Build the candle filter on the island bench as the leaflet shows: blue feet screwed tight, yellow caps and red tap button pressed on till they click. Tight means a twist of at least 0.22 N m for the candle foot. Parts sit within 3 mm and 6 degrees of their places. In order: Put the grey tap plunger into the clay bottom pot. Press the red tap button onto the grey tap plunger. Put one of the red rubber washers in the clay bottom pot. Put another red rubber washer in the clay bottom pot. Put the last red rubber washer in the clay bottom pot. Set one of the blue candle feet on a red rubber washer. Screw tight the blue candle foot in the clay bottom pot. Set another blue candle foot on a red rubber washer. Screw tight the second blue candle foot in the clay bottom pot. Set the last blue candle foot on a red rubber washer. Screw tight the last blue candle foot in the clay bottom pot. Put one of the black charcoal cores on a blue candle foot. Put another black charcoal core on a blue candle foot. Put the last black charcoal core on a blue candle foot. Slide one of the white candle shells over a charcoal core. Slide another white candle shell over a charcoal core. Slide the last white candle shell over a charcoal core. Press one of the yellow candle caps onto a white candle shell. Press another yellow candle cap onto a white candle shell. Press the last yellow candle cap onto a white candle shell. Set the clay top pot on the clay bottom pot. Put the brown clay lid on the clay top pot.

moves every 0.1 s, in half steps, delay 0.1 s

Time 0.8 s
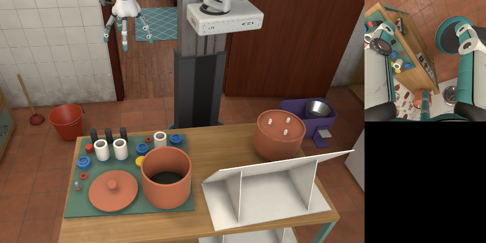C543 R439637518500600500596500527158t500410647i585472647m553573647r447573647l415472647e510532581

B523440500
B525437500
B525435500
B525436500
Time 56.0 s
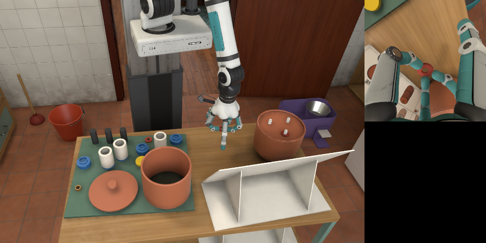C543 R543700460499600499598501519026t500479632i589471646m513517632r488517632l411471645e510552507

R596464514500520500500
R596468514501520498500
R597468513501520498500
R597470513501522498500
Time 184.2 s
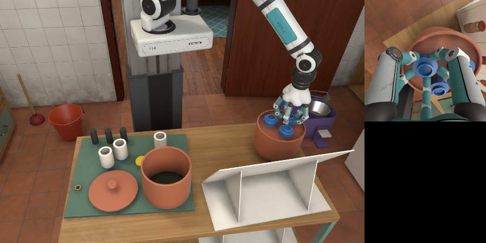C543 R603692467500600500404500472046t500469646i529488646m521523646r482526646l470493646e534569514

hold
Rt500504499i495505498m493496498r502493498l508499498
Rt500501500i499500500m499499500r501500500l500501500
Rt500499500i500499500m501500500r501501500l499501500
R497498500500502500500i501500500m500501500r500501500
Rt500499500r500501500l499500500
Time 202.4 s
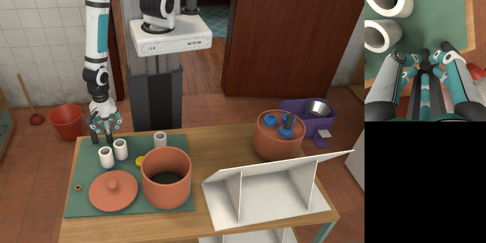C543 R423712468500600500468500595033t500476646i524492647m514520647r485520646l477493646e442554501

R500516503
hold
hold
hold
hold
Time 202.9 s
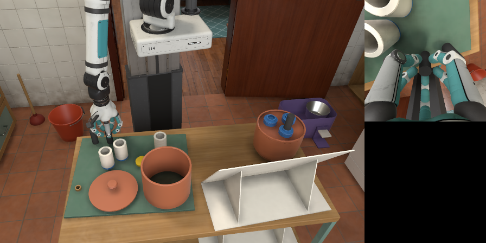C543 R423713468500600500468500595032t500476646i523493647m514520647r485520646l477493646e441555500

Rt500503500i497501500m498497500r502498500l503501500
Rt500504500i495501500m497496500r503497500l504501500
Rt500504500i495502500m497496500r503497500l504501500
Rt500504500i495502500m497495500r503496500l505501500
Rt500504500i495502500m497495500r502496500l505501500
Rt500502500i494502499m500499499r503496500l502501500
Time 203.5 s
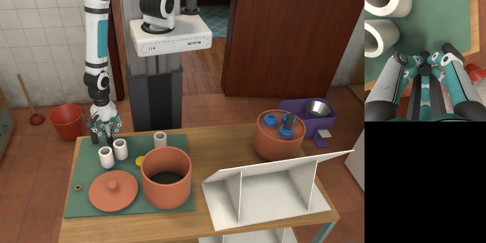C543 R423713468500600500468500595023t500481647i518494647m511516648r488516647l481494647e441555500

Rt500506497i490503494m493491494r506492495l510504495
Rt500519488i473509480m483476480r516478481l527509481
R500494503t500529478i461513464m476466465r524467465l539513464
R500482503t500531476i459513461m475465461r525466462l541514460
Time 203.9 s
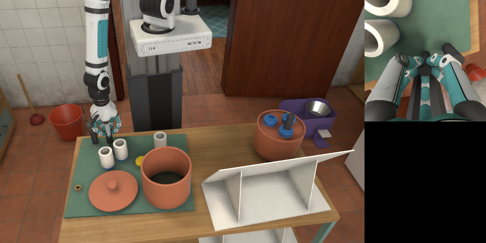C543 R423713468500600500468500595019t500483645i516495646m510514646r490515646l483494646e441555500

R500470503t500530477i460513462l540514462
R502458501t500529478
R502464501
R499480502
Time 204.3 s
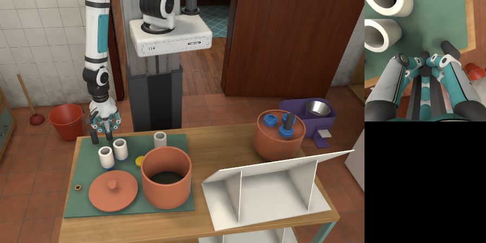C543 R423706468500600500468500595018t500483645i516495646m510514646r490515646l483494645e444550505

R499496502
hold
hold
hold
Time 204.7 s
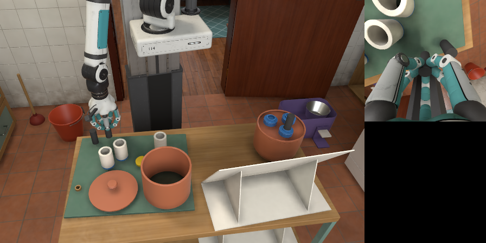C543 R423705468500600500468500595018t500483645i516495646m510514646r490515646l483494645e444550505

R524478501500496500500
R550460501500492500500
R580458502500484500500
R598468501500476500500r523465462
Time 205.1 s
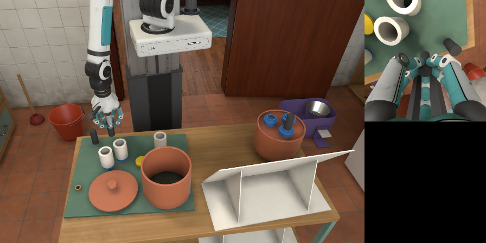C543 R433699468500600500462500593018t500483645i516495646m510514646r490515646l483494645e451545508

R605472499500472500500
R605472499501472498500
R606472502501472498500
R606474502500472497500
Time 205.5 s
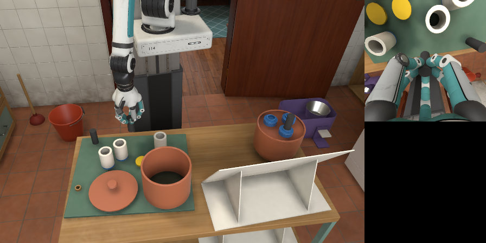C543 R456693468499600501444499583018t500483645i516495646m510514646r490515645l483494645e464540512

R605472499500472497500
R605472499501472498500
R605474499500472500500
R605474499498472499500
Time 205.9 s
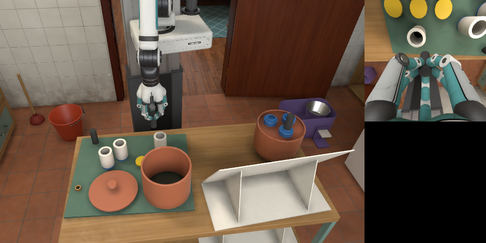C543 R476689467499600501430499571018t500483645i516495646m510514646r490515645l483494645e475537517

R605474499500472497500
R605474499500472497500m475466462
R605476499500472497500
R605476499501472498500
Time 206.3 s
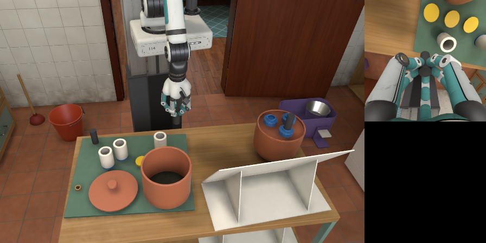C543 R499683467499600500416499555018t500483645i516495646m510514646r490515645l483494645e484535521

R606478497501472498500
R606478497501472498500
R605478499500472497500
R605478499500470497500
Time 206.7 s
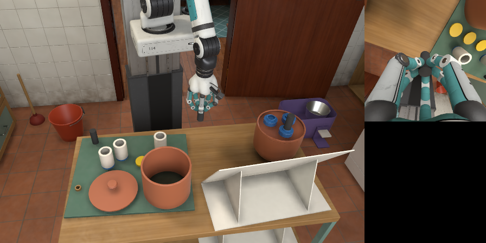C543 R522679466499600500407499536018t500483645i516495646m510514646r490515645l483494645e492537522

R605478499501470498500
R605480499501472498500
R605480499500472497500
R605480499500472497500
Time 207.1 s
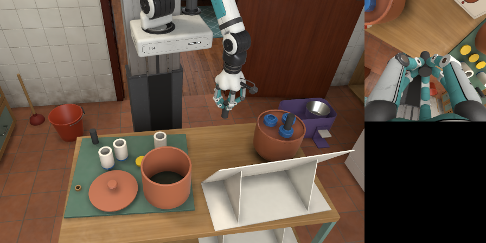C543 R548674466499600500401499513018t500483645i516495646m510514646r490515645l483494645e502540521

R602480499501472498500
R602480499501472498500
R604480501500472497500
R601484501500474497500
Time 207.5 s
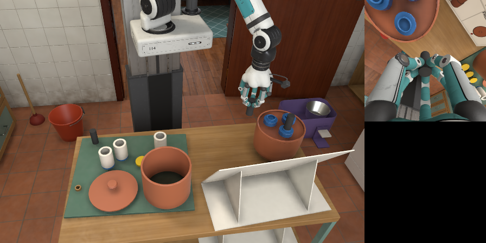C543 R568671465499600500400499494018t500483645i516495646m510514646r490515645l483494645e512545520

R580502499501484498500
R554520499500492500500
R524518501
hold
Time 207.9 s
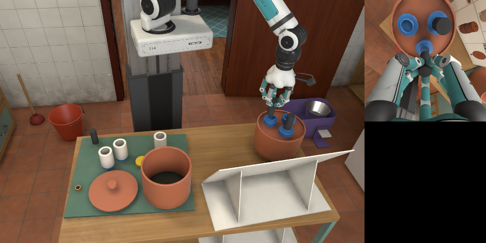C543 R584673465499600500401499483018t500483645i516495646m510514646r490515645l483494645e520551518

R496498502
hold
hold
R497506500
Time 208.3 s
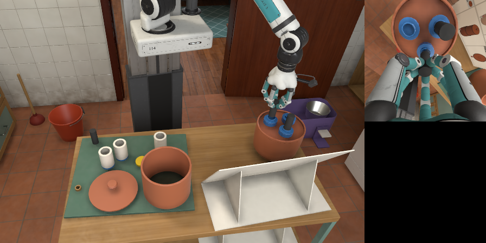C543 R584673465499600500401499483018t500483645i516495646m510514646r490515645l483494645e520551518

R496514499
R496518499m475466463r523464461l540515462
R497518500
hold
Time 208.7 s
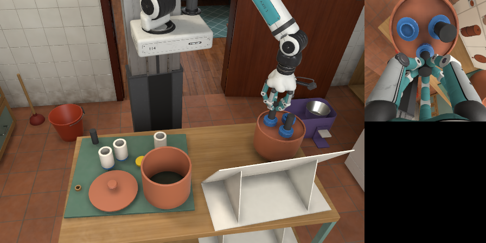C543 R584676465499600500401500483018t500483645i516495646m510514646r490515645l483494646e521553517

R498502503
hold
R496500502501500498500
hold
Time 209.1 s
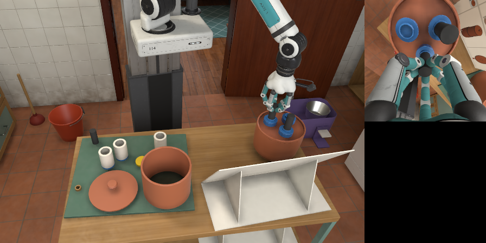C543 R584677465500600501401500483018t500483645i516495646m510514646r490515645l483494645e521553516

hold
Rt500523485i468510474m480472474r519470473l532512474
Rt500508496i488504493m492489493r507488493l513505493
Rt500499500i499500500m500500501r500500501l501500500
Ri501500500m500501500r500501500l499500500
Rt500500499
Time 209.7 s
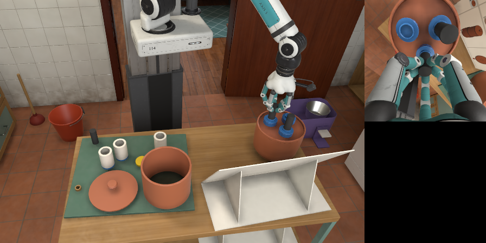C543 R584677465500600501401500483023t500481646i518495646m511516647r489517647l481494646e521553516

Rt500500499i500500499m500500499r500500499l500500499
Rt500498499i502499499m501502499r499501499l498500499
Rt500497499i503499499m502502499r498502499l497499499
Rt500497500m502502500
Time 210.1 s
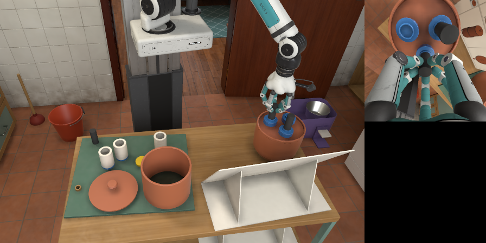C543 R584678465500600501401500483027t500479644i520494645m512517646r488518645l479493645e521553516

Ri502499500m502502500
R497492500t500499502i503499501m502502501r499501501l498500501
R493464502t500498501r499501501
R483436502t500498501i502499501r499501501l499500501
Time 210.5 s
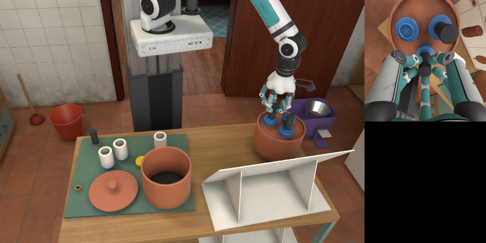C543 R584673465500600501401500483031t500476646i523493646m514519646r486520646l477493646e520552517

R455428502
R425442502500502500500
R405474501500510500500
R398504501500516500500
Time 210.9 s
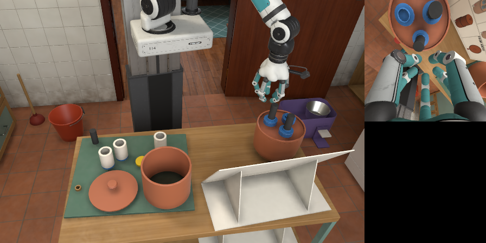C543 R567664465501600500401501488032t500475646i523493646m514520646r486520646l477493646e509543522

R396520502500522503500
R394522503500526503500
R392524504500528500500
R392524504500528500500
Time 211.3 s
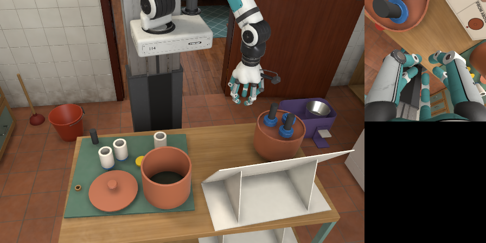C543 R548669465501600501400501505032t500475646i523493646m514520646r486520646l477493646e499538524

R394524503499528502500
R394524503499528502500
R394524503500528500500
R394524503500528500500
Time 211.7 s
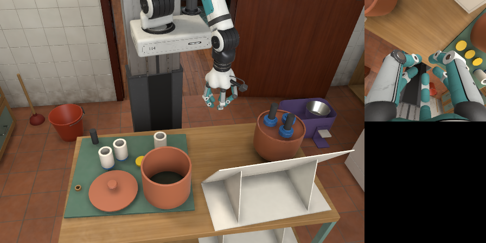C543 R522675466501600500404501528032t500475646i523493646m514520646r486520646l477493646e491535524

R394526503500528503500
R395524504500528503500
R395524501499528502500
R394524503499528502500
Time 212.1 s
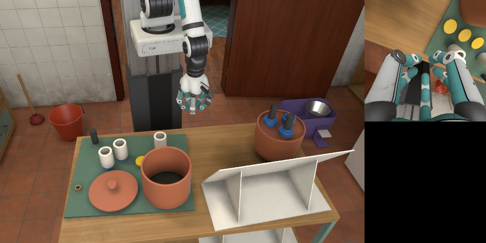C543 R503680466501600500411500545032t500475646i523493646m514520646r486520646l477493646e484535522

R394526503499528502500
R394524503499528502500
R394524503500528500500
R394526503502528501500
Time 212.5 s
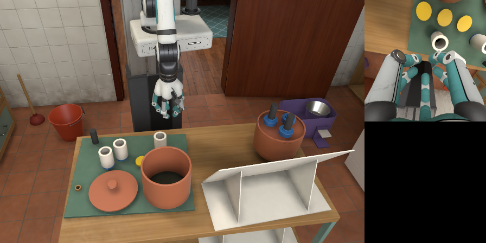C543 R480686466501600500422501563032t500475646i523493646m514520646r486520646l477493646e475536518

R394526503500528503500
R394524503499528502500
R394524503499528502500
R395526501500528503500
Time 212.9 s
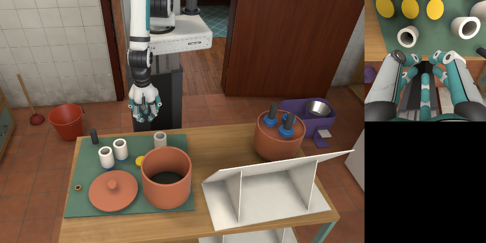C543 R455692467501600500439500580032t500475646i523493646m514520646r486520646l477493646e465539513

R395526501500528503500
R395526501499528502500
R395524501499528502500
R395524501500528503500
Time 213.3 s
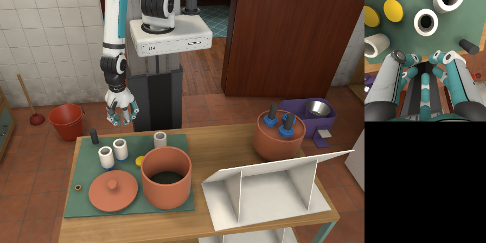C543 R432698467501600500458500591032t500475646i523493646m514520646r486520646l477493646e452544509

R395526501500528503500
R396526502499526502500
R409522502499524502500
R428516501502520501500
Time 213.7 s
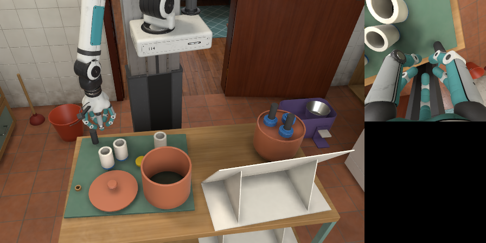C543 R414703467501600500474500596032t500475646i523493646m514520646r486520646l477493646e440550507

R459508501
R486502502499504502500
hold
hold
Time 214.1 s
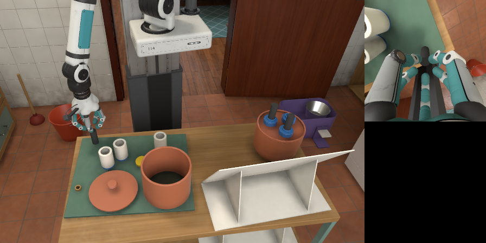C543 R408704467501600500479500598032t500475646i523493646m514520646r486520646l477493646e436552507

hold
hold
R502520501
R503542500
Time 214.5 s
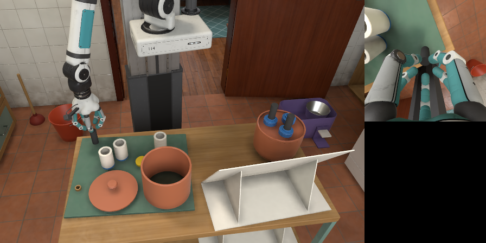C543 R408707467500600500479500598032t500475646i523493646m514520646r486520646l477493646e436553506

R503544500
R502530501
R500514503
hold
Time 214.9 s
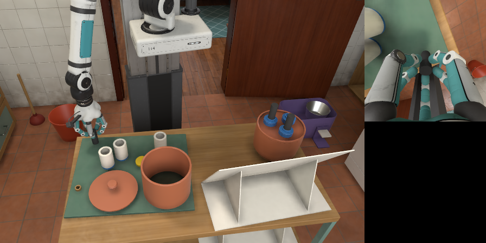C543 R409713467500600500479500598032t500475646i523493646m514520646r486520646l477493646e433558502

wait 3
Rt500501500i499500500m499499500r500499500l501500500
Rt500504500i496501500m497496500r502496500l504501500
hold
Rt500504500i496501500m497496500r503496500l504501500
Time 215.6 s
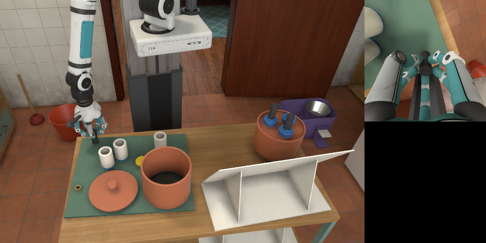C543 R409713467500600500479500598026t500478646i521493646m512517647r487517646l479493646e433558502

Rt500504500i496502500m497496500r503496500l505501500
Rt500504500i496502500m497496500r503496500
Rt500501500i499501499m499498499r501499499l501500499
Rt500512492i482506488m488483487r512484488l518506488
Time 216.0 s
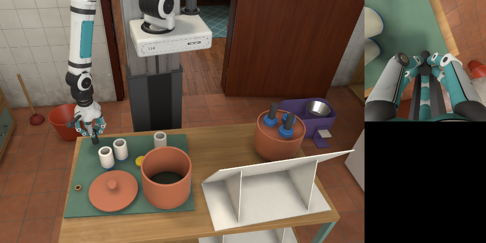C543 R409713467500600500479500598022t500480647i519494647m511515647r489515647l481494647e433558502

R502498501t500524483i467511473m479471471r521471472l533511473
R500488500t500532476i459513462m474464460r526465461l541514462
R502476501t500530477m475465461r525466462
R500464503i461513464r525467463l539513465
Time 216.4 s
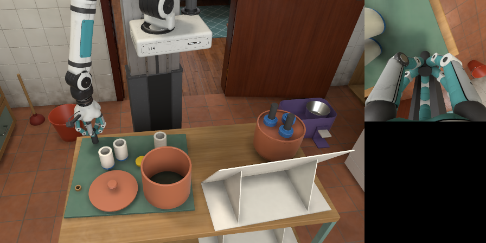C543 R409711467500600500479500598018t500482645i517494645m510514646r490514645l484495645e434556503

R500460503
R500474503t500529478
R500490503
hold
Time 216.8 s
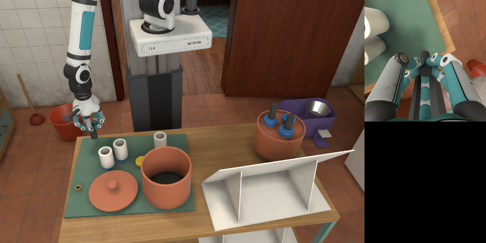C543 R408705467500600500479500598018t500483645i517494645m510514646r490514645l484495645e436553506

hold
R534488502500490500500
R570478502500482500500
R596470502500476500500
R604468503500474500500
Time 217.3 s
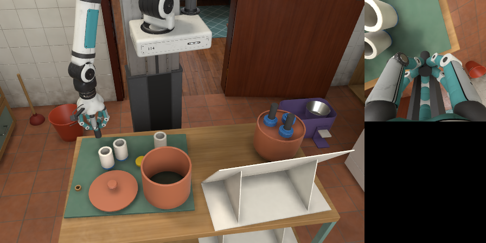C543 R421702467500600500468500595018t500483645i517494645m510514646r490514645l484495645e444548507

R607466503500474500500
R607466503500474500500
R607466503501472498500
R607468503501472498500
